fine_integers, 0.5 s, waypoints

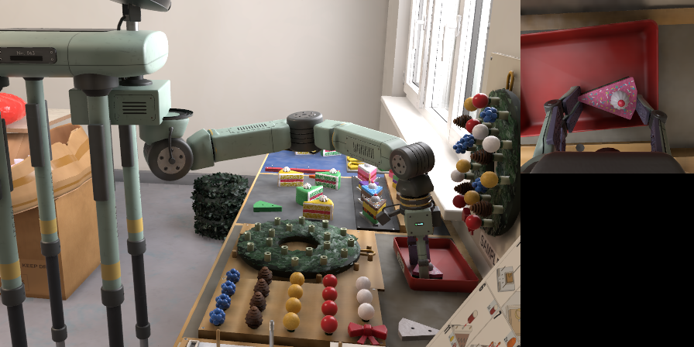R 806 -247 21, 17 -3 -98, -20 -98 0, 83. Base. Camera 412 -1306 553, 3 96 -29, 100 -3 1
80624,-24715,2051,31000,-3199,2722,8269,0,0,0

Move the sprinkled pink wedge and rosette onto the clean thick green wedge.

80630,-24714,2051,31000,-3199,2722,9769,3,1,0
